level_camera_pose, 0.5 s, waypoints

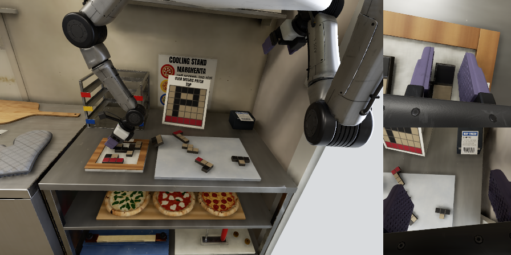R 313 45 731, -16 67 72, 97 -5 26, 94. L -299 475 697, -63 77 -5, -8 0 100, 32. Base. Camera 516, 4 47 88, 100 -9 0
R578511433484567572597495526094 L425619424437577495492500600032 B500500500

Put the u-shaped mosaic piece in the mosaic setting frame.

L428612425436577506509499600033
